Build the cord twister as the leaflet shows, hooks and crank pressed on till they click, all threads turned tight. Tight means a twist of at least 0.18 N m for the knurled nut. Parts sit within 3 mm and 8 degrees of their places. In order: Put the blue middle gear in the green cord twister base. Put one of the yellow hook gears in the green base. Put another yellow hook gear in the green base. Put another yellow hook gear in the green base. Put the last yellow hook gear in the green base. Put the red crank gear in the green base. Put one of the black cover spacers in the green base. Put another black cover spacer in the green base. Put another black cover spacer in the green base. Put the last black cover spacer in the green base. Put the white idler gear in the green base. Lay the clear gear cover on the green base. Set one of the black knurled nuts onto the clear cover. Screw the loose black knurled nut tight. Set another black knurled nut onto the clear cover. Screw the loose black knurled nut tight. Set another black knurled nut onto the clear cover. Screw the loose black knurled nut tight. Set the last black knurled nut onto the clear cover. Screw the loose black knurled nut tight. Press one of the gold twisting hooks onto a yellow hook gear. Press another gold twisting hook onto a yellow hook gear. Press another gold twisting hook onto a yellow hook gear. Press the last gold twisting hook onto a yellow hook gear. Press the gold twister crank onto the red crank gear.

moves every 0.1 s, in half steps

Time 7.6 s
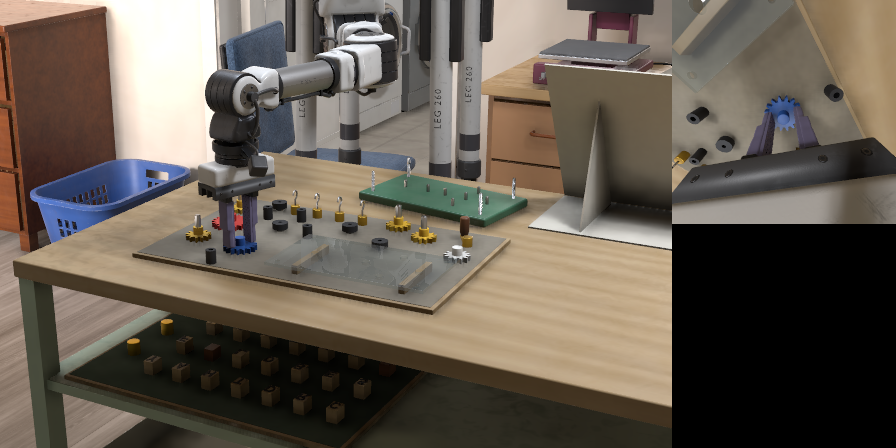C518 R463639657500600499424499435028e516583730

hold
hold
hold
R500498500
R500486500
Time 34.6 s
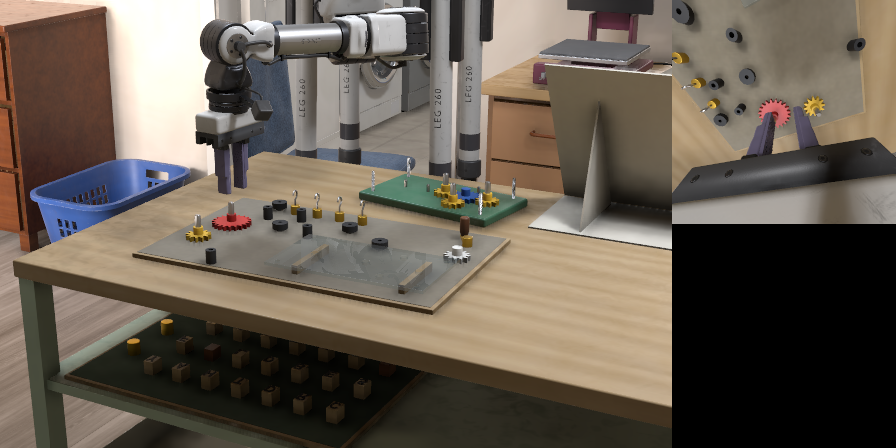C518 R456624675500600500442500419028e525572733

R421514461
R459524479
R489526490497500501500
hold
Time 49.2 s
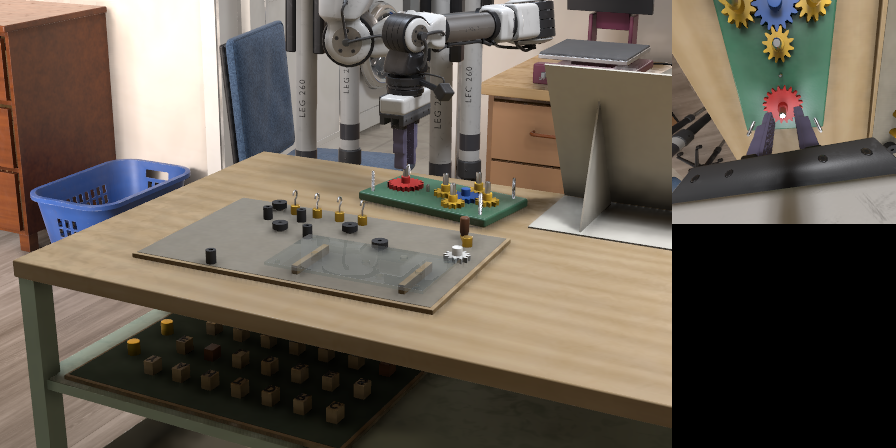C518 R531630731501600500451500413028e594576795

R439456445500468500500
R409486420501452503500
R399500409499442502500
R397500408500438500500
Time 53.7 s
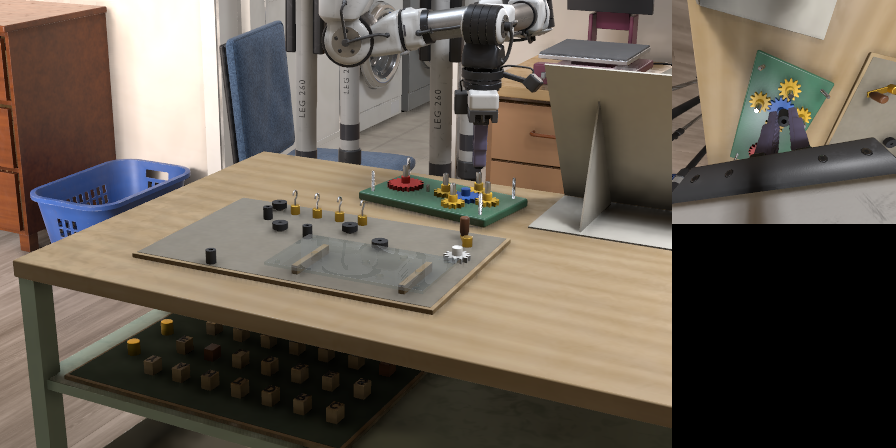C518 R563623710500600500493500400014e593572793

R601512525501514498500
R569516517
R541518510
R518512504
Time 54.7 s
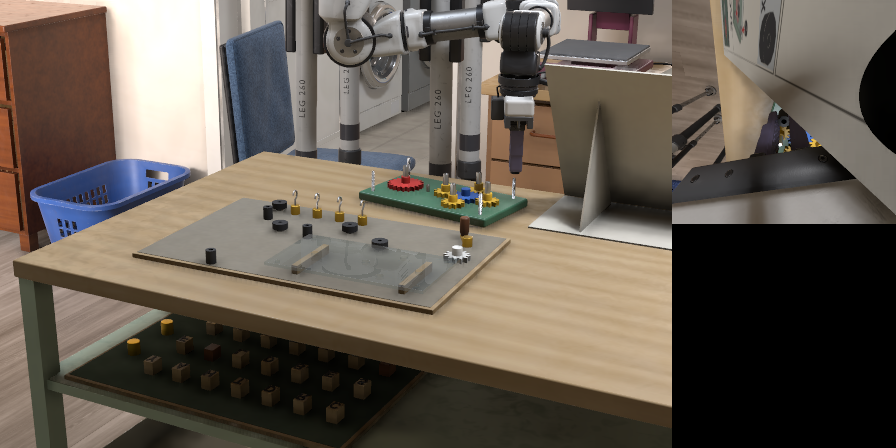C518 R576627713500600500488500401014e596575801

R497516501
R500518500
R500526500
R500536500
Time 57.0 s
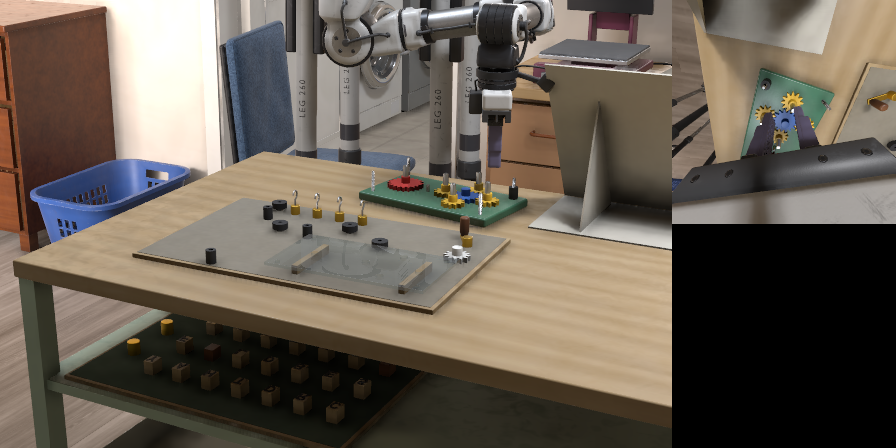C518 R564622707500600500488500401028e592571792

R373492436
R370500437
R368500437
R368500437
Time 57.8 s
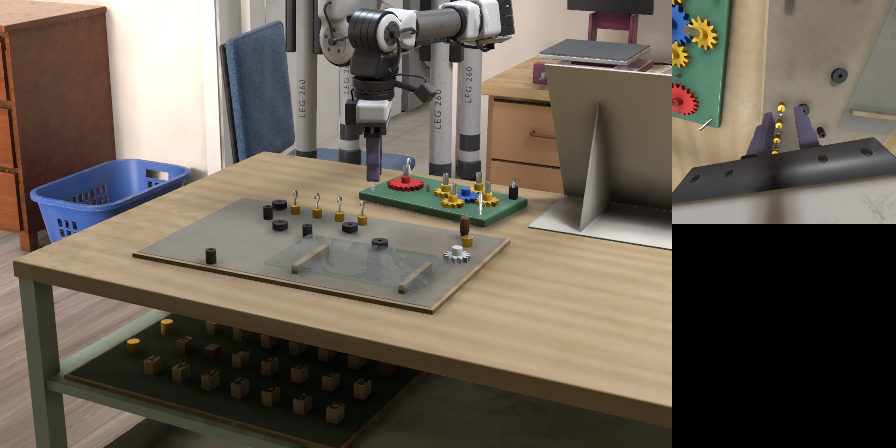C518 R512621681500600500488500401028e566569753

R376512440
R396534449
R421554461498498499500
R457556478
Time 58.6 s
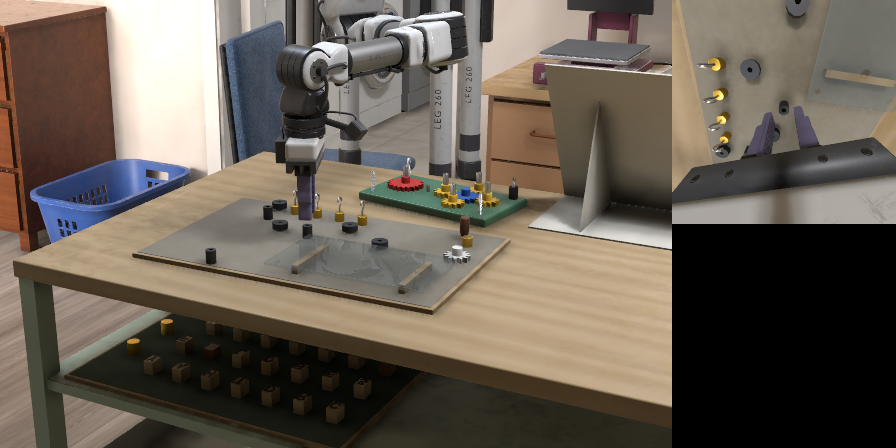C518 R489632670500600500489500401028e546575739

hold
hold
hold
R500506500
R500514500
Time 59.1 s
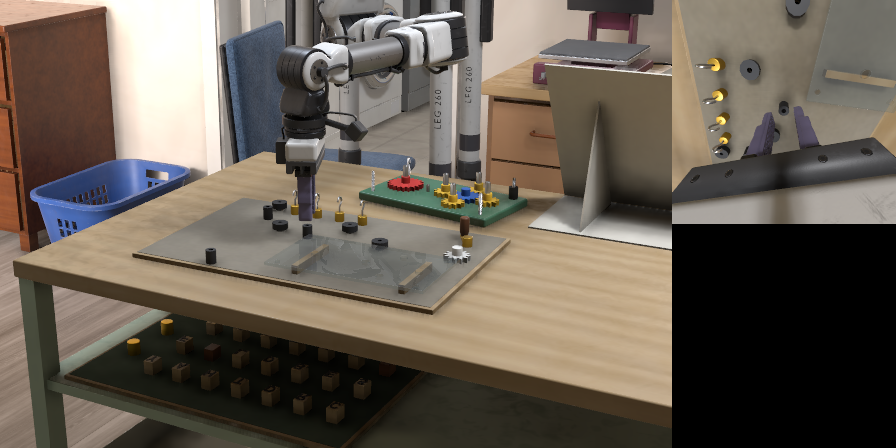C518 R489633670500600500489500401028e546575739

R500526500
R500534500
R500532500
R500522500499500502472
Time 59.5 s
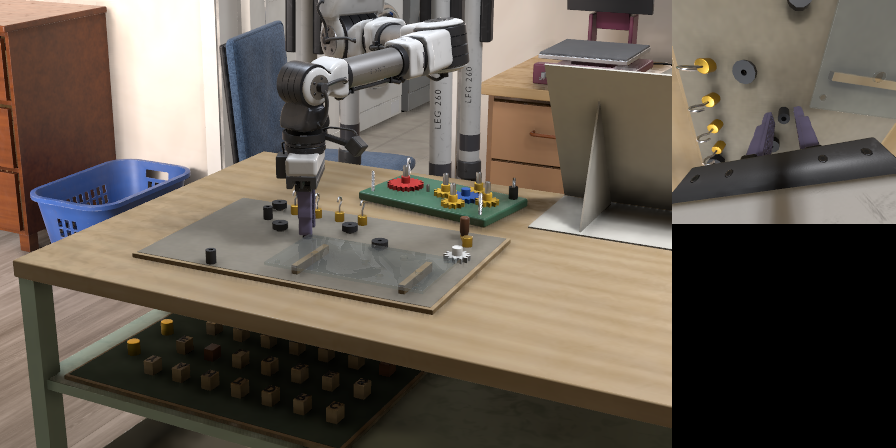C518 R489639670500600500489500401028e547578739

R500510500
hold
hold
hold
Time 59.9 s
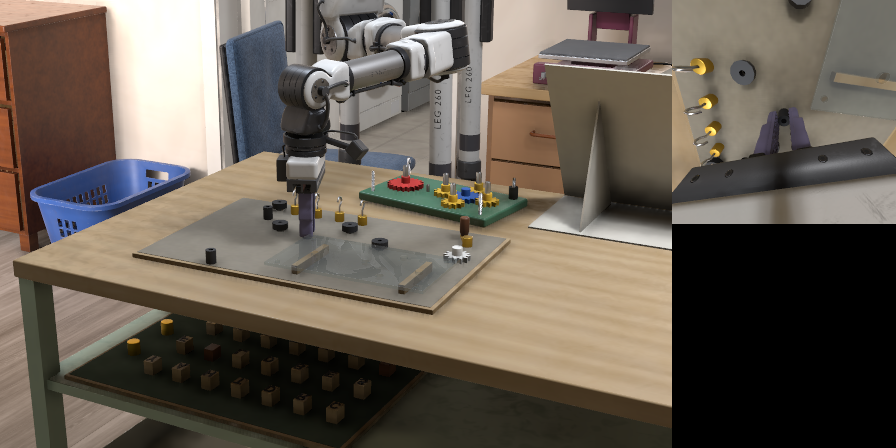C518 R489640670500600499489499401015e547579739

hold
R500498500
R500486500
R504470502
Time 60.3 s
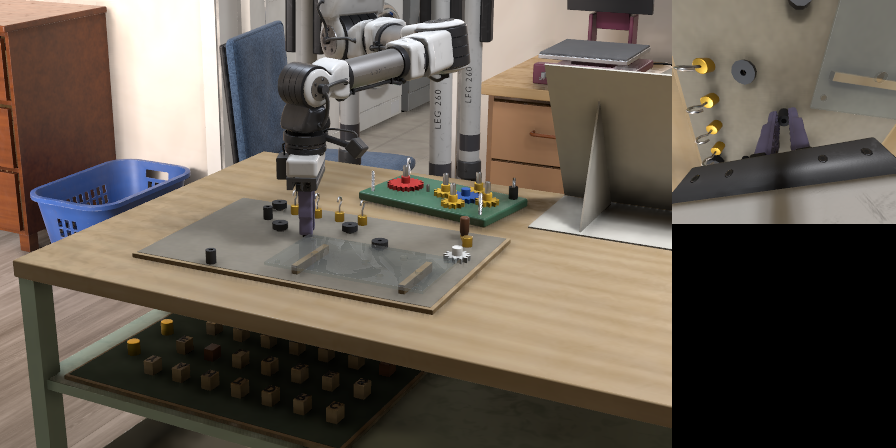C518 R489638670500600499489499401014e547578739

R520444505500502500500
R541428512500504500500
R576436522500504500500
R608460533501504498500
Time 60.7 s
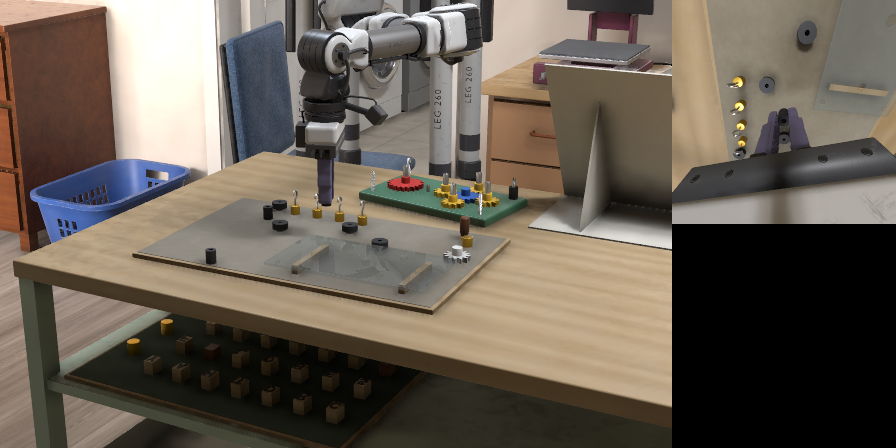C518 R499626673500600499487499401014e553572743

R630482538502506501500e592498563
R634494540502506501500
R635500541502506501500
R634500540501506498500
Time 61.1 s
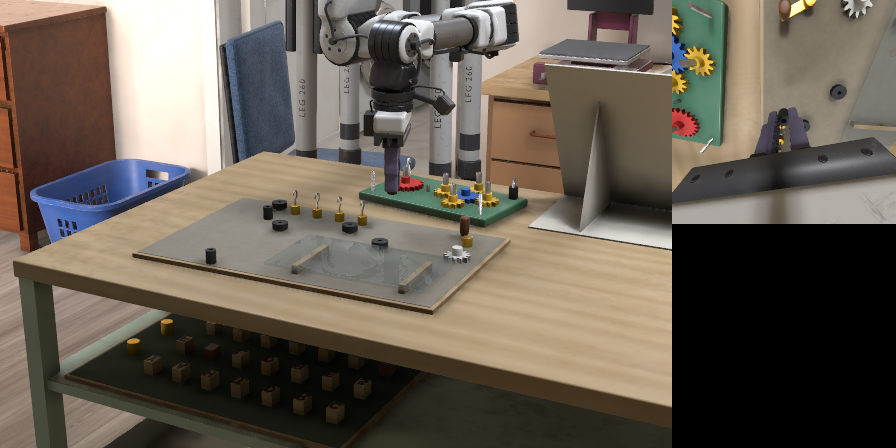C518 R526625681500600499483499402014e571572757

R634500540501506498500
R632502539
R622504537500504500500
R605504531
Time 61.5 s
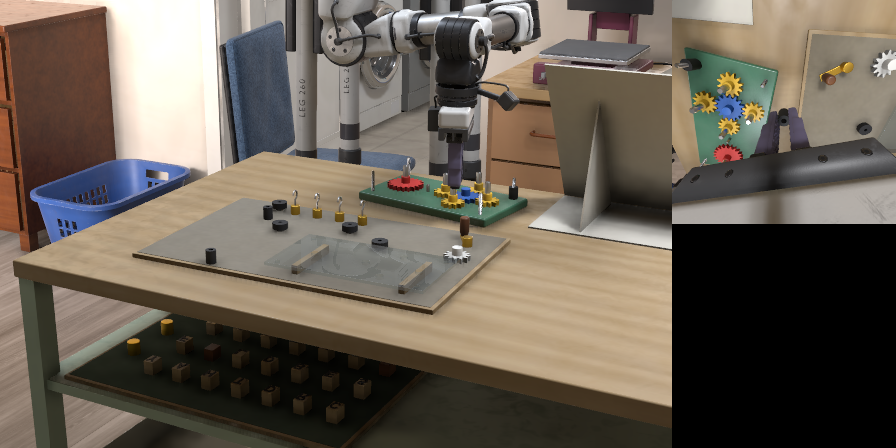C518 R551625689500600499479499402014e583573771

R574506521
R545508512
R522508506
hold
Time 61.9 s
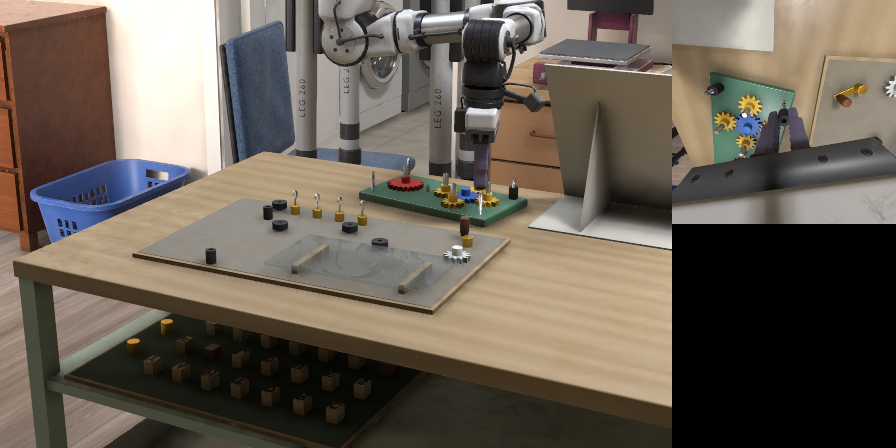C518 R559627691500600499479499402014e587574777

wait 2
R498504499
R498510499
R498514499
R500518500
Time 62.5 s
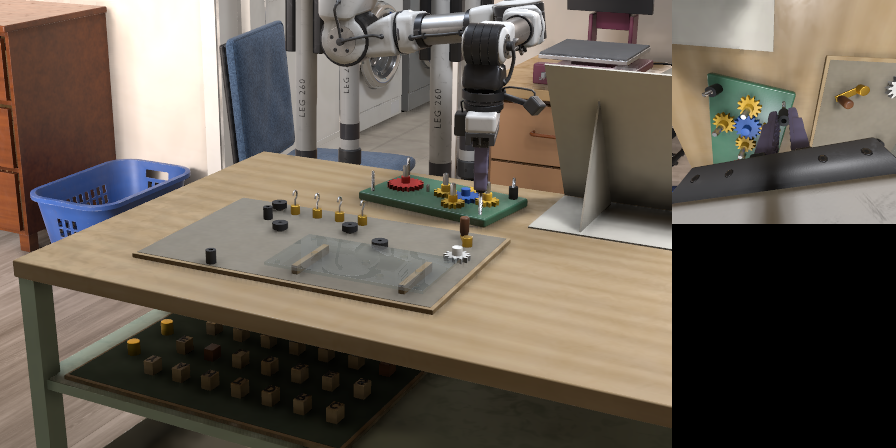C518 R559628691500600499479499402014e587574777

R500526500
R500536500
R500542500
R500540500
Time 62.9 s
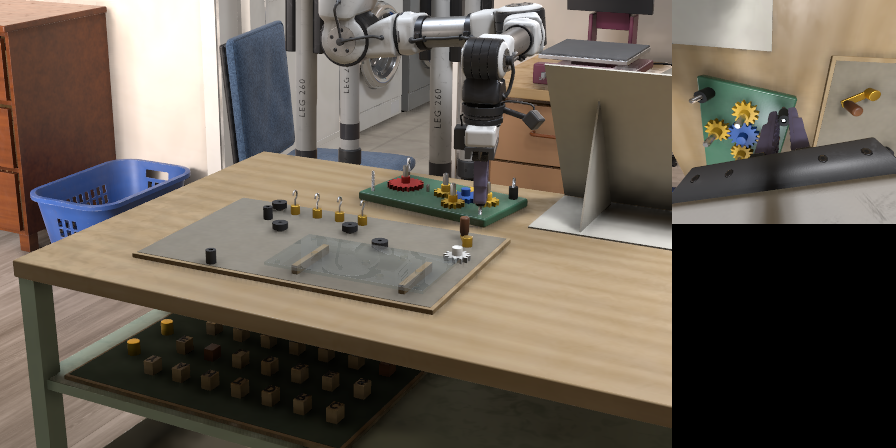C518 R559633691500600499479499402014e587578777

R500524500
R500510500
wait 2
R500500500500500500514
hold
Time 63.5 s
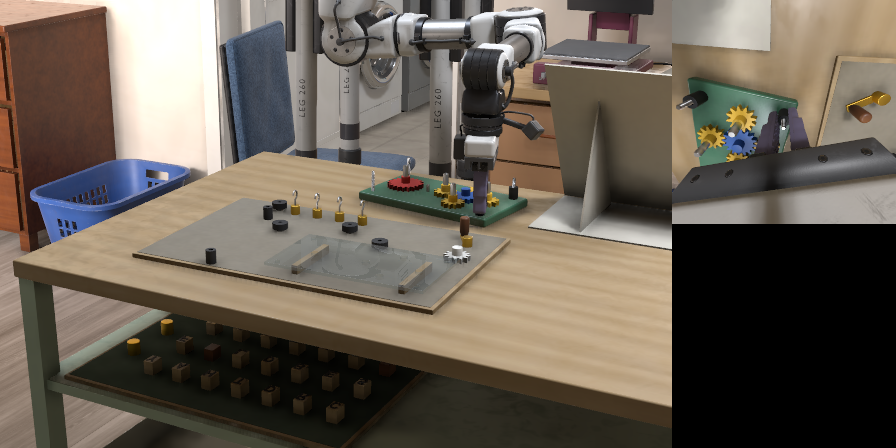C518 R559638691500600499479499402014e587579777

hold
hold
hold
hold
R500494500
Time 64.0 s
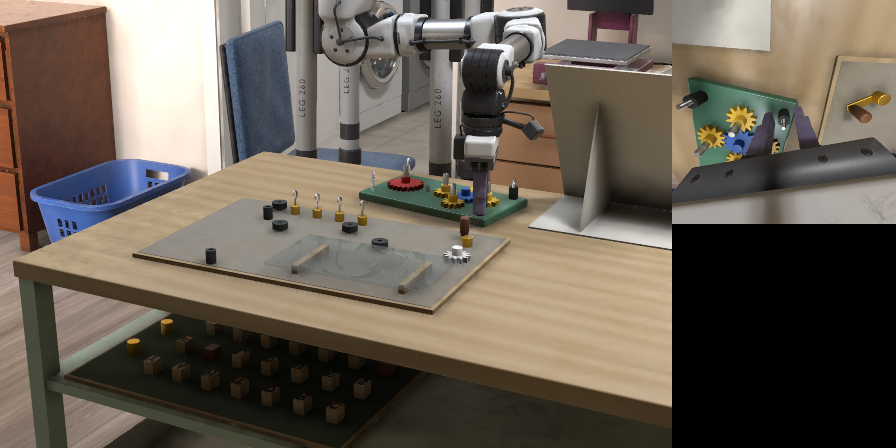C518 R559638691500600499479499402028e587579777

R500480500
R491458500
R472440503500496500500
R435444503500488500500
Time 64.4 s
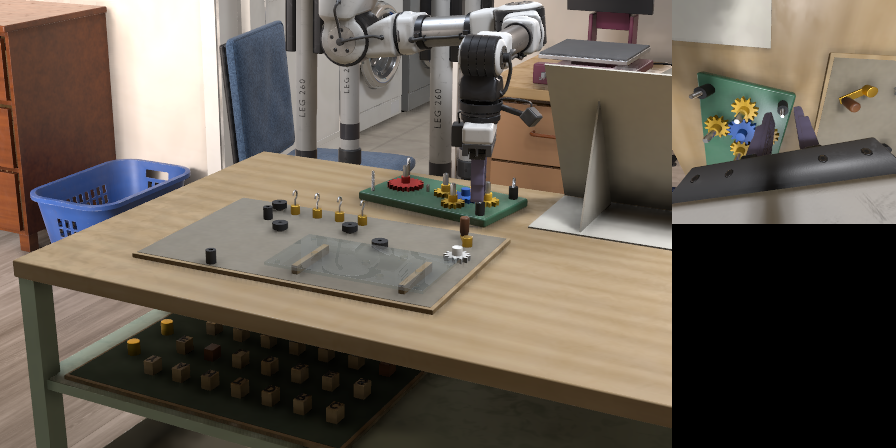C518 R557631691500600499480499402028e587575777

R393470503502480501500
R364492503502474501500
R355500503500472500500
R354500505500470500500
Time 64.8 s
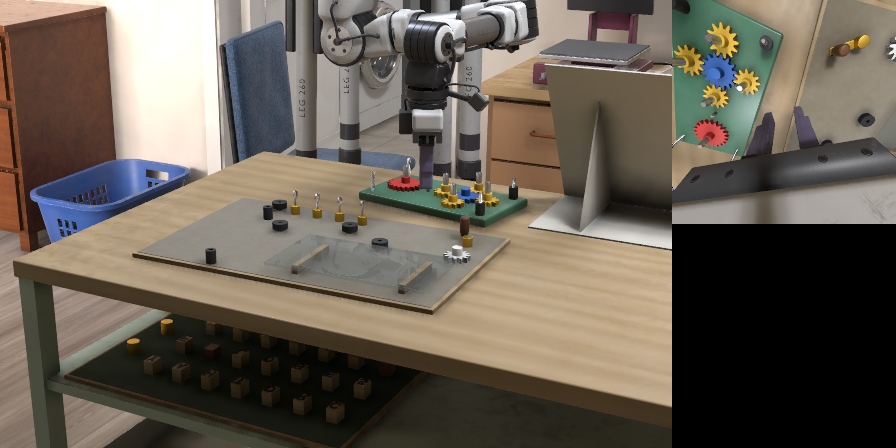C518 R533627692500600500496500400028e581571769

R354500505500468500500
R354500505500466500500
R354500505499468502500
R354500505499468502500
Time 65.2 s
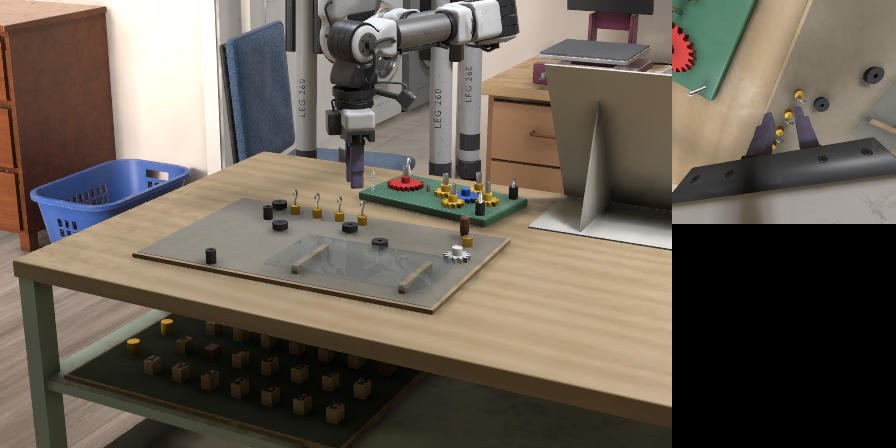C518 R504627693501600500518500402028e569569756

R356500506499470502500
R363504505500472500500
R378510505500478500500
R412520503500484500500
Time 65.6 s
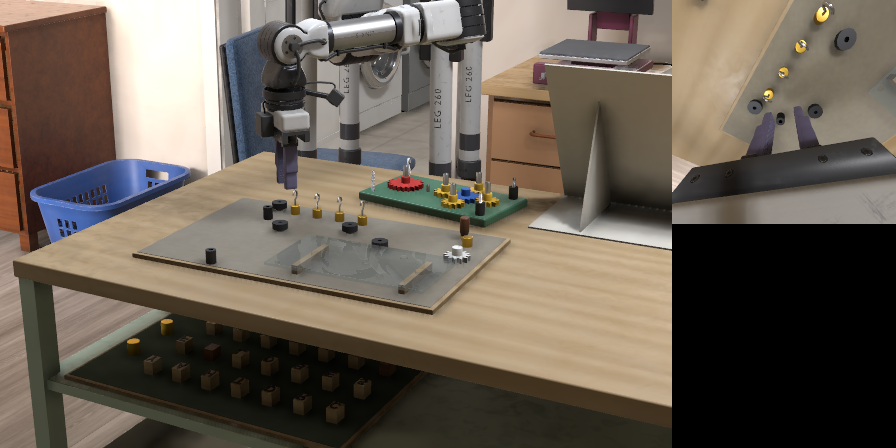C518 R477628694501600500537500407028e552567744

R457530502
R489528499
hold
R500504500
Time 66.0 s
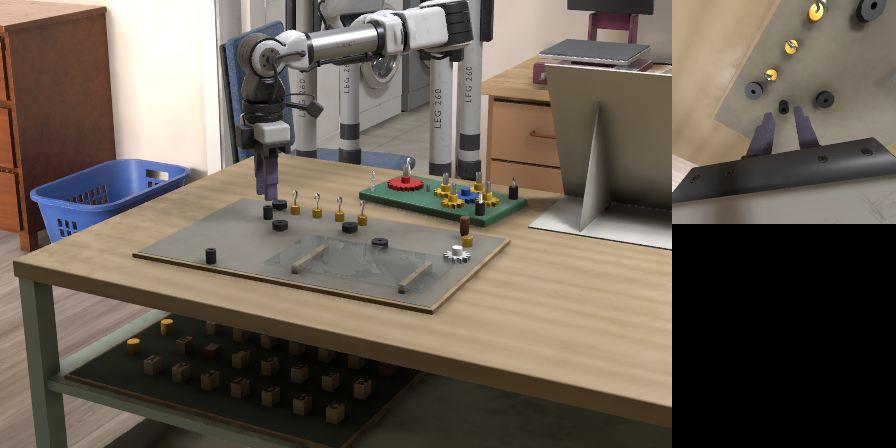C518 R472632694500600500540500408028e548569741

hold
hold
R502506501
R502514501
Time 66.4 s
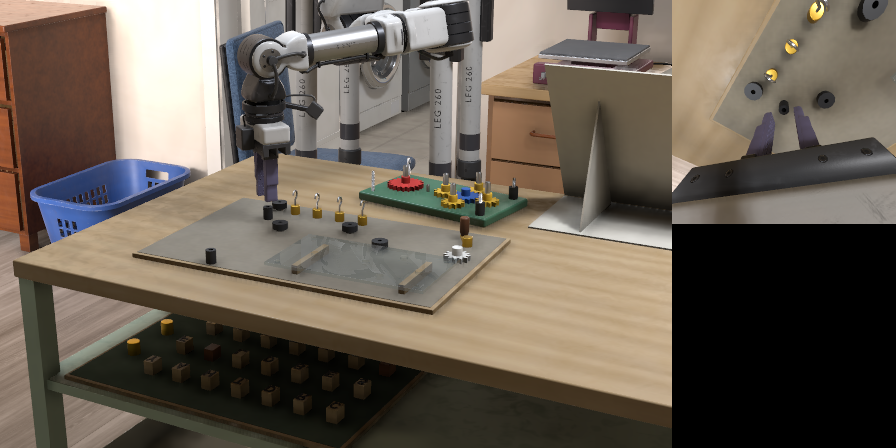C518 R472633694500600500540500408028e548569741

R502528501
R502534501
R500532500
R500524500500500500472
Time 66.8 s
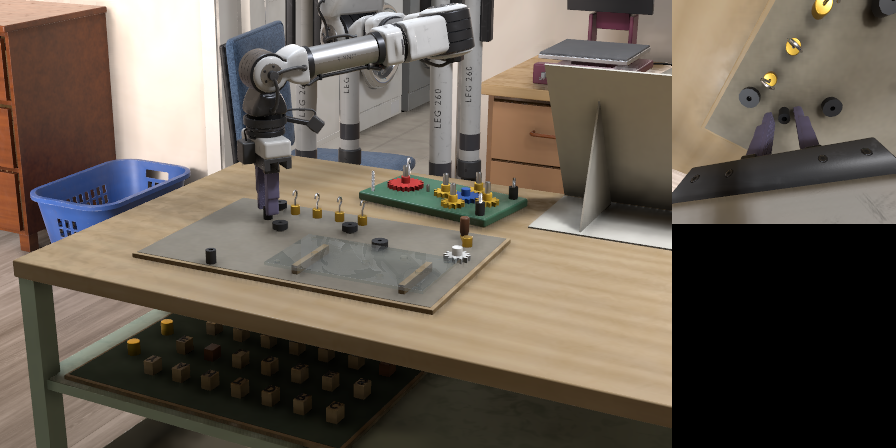C518 R472639694500600500540500408028e549572741

hold
hold
hold
hold
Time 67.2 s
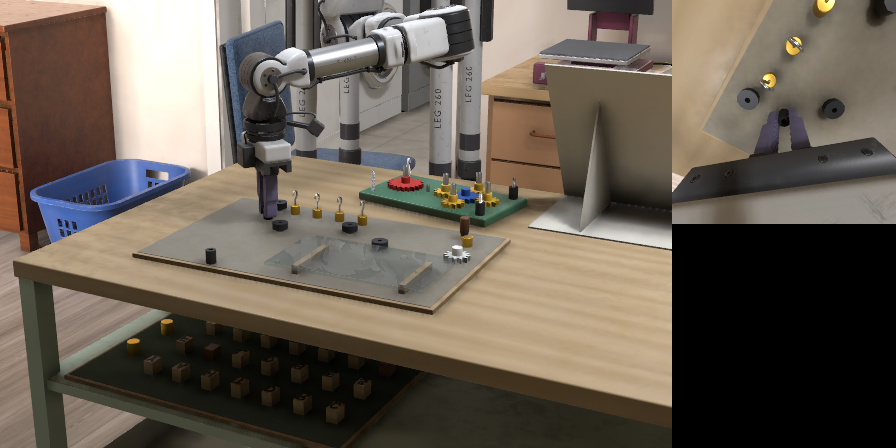C518 R472640694500600500540500408015e549573741

hold
R500498500
R500490500
R500476500
R500456500
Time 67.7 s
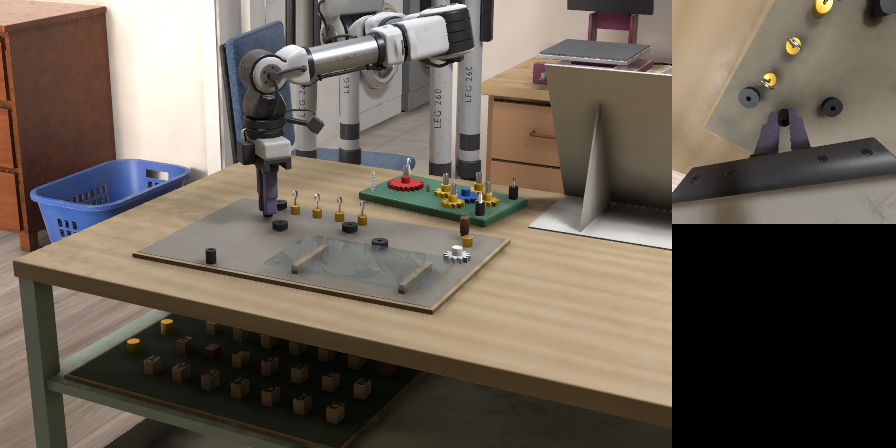C518 R472638694500600500540500408015e549572741

R500442500
R500448500
R500464500
R500484500
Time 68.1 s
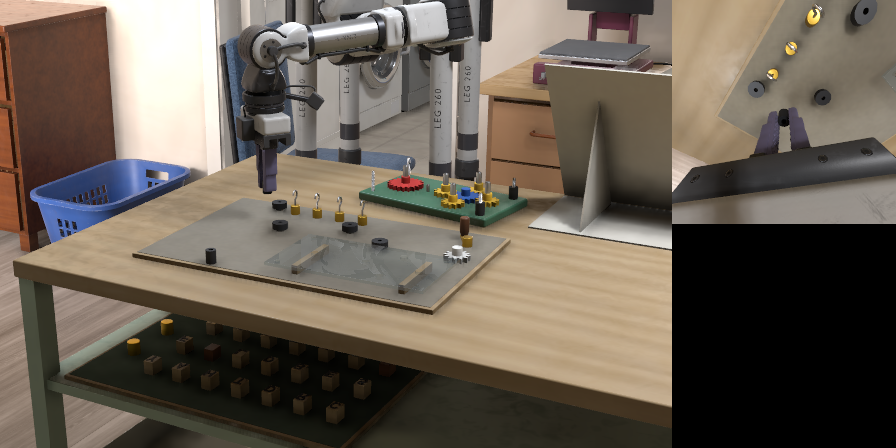C518 R472628695500600500540500408015e548567742

hold
hold
hold
B500499501
B499497502
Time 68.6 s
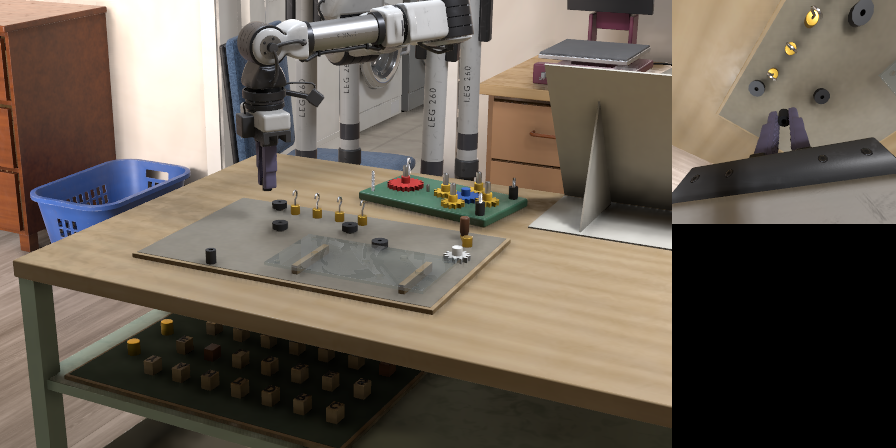C518 R472628694500600500540500408015e548567742

B498492505
B496487507
B495482510
B494478512
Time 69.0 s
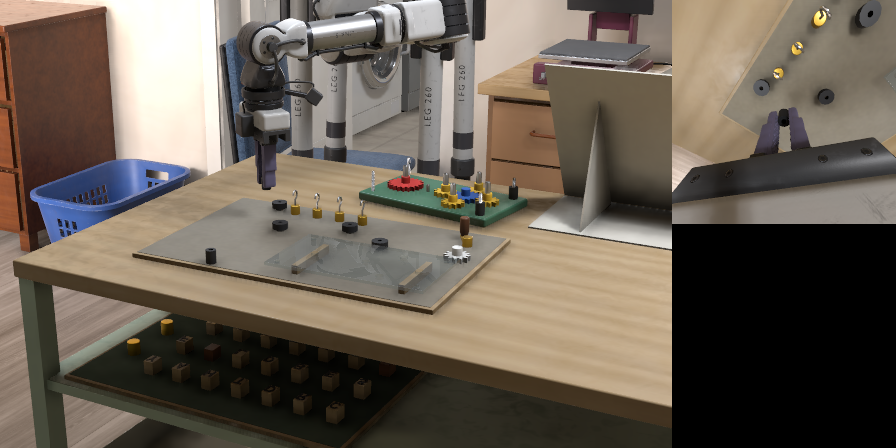C518 R471628697500600500542500409015e547567745

B493474515
B492471517
B491467520
B491464521
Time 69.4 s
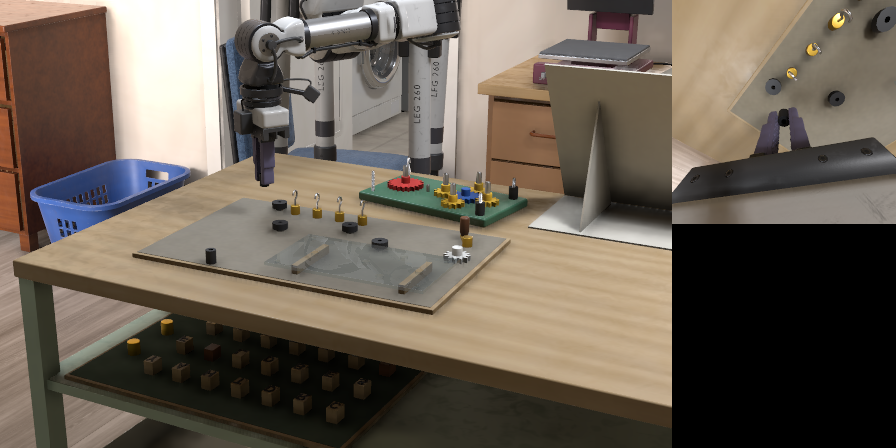C518 R470628701500600500546500411015e543567753

B490461523
B489458524
B488456526
B488454527
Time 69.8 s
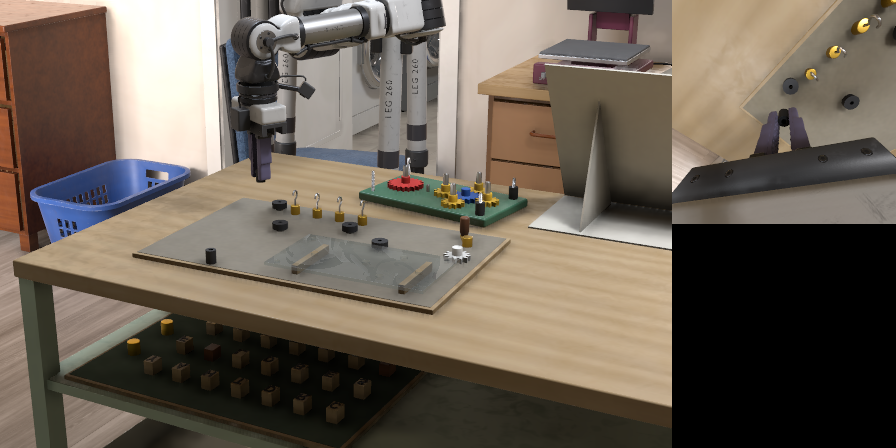C518 R468628708500600500552500415015e538567764

B488453527
B488452528
B488452528
B488452528
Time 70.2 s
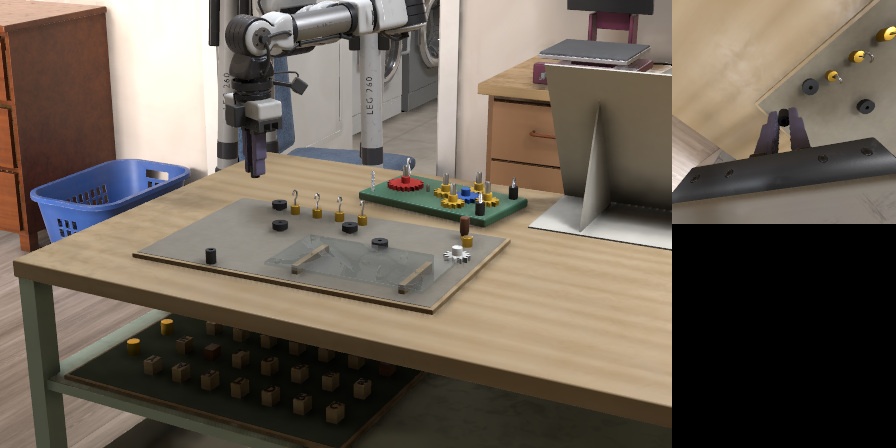C518 R465628714500600500559500419015e530567776

B488452528
B488453528
B488454527
B488456525
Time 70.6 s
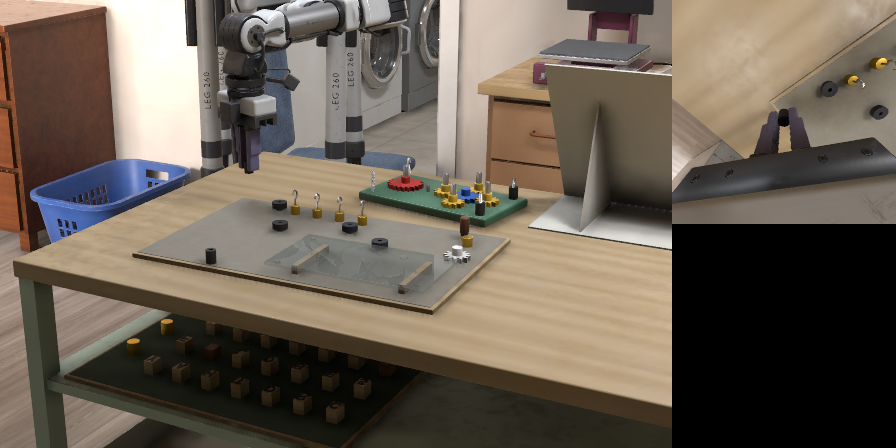C518 R462628721500600500565500424015e522567787

B489458524
B490461523
B491464521
B491467519
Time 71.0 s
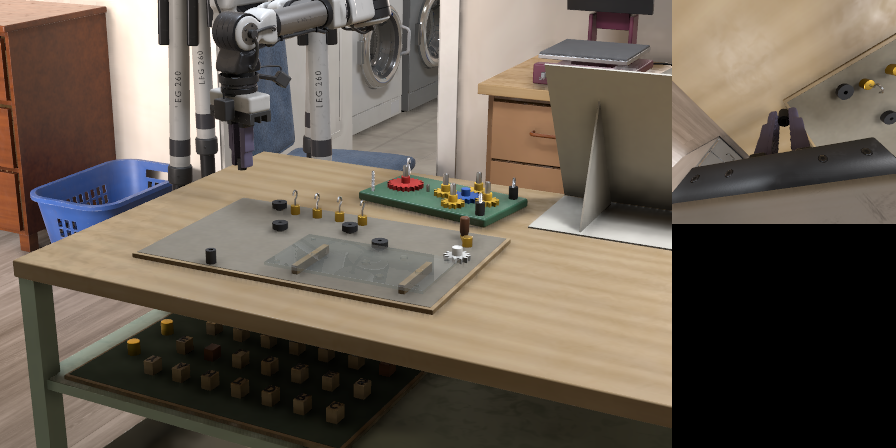C518 R458628726500600500569500428015e514567796

B492470517
B493474515
B494478513
B495483510
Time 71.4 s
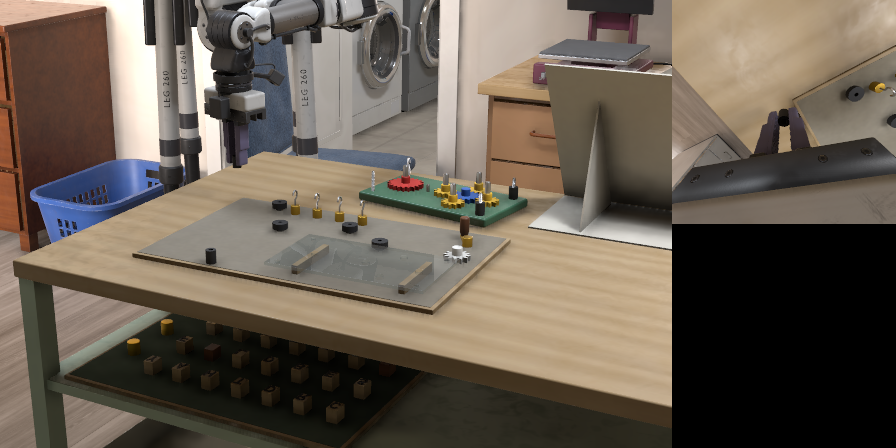C518 R456628729501600500572500431015e509567802

B497487508
B498492505
hold
hold
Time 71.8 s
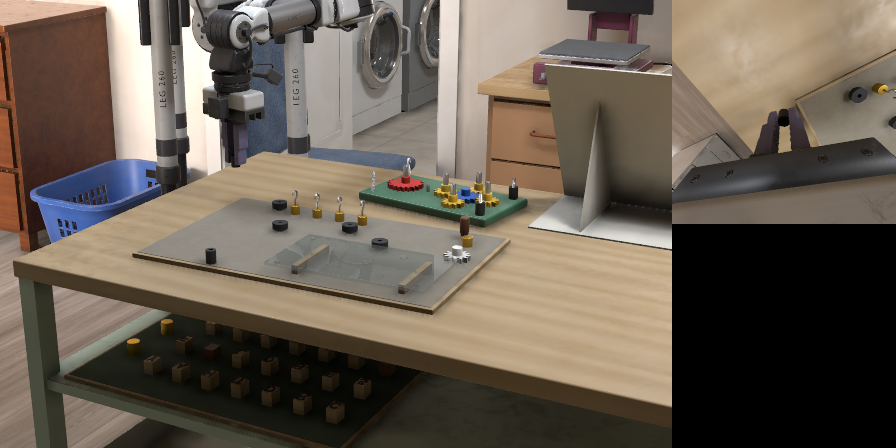C518 R455628730501600500573500432015e507567804

R502498501
hold
hold
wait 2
B502497502
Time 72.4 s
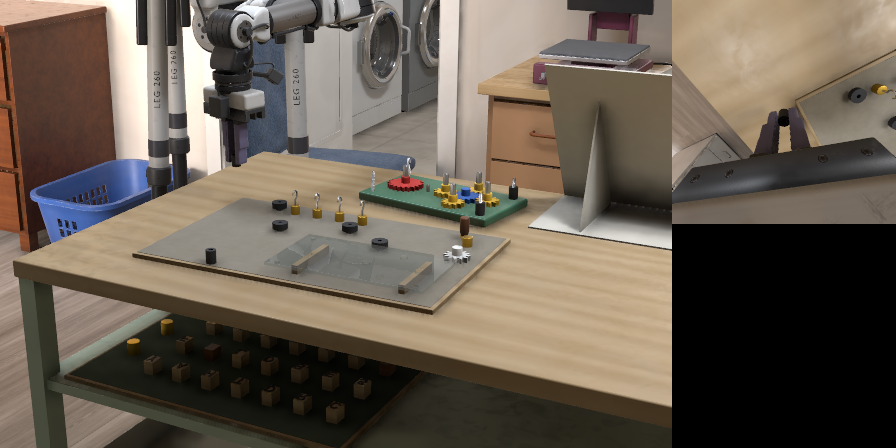C518 R456628730501600500573500432015e507567804

B505493504
B508489506
B511485508
B513482510
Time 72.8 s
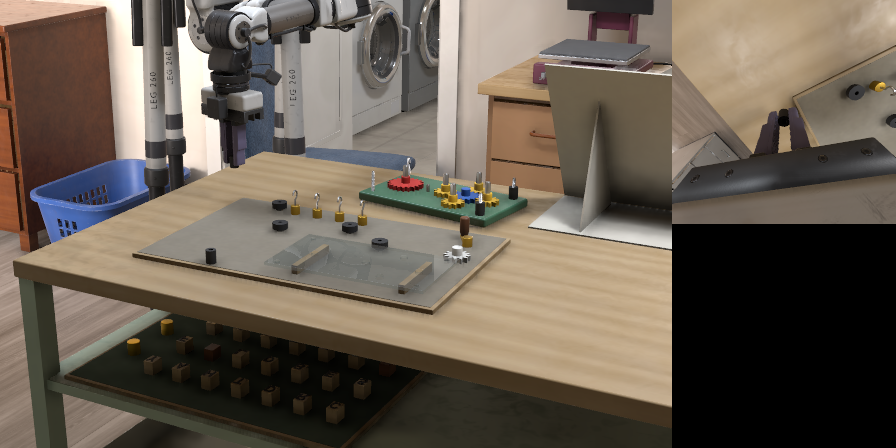C518 R455627728500600500574500433015e505567802

B516478513
B518474514
B521471516
B523468518
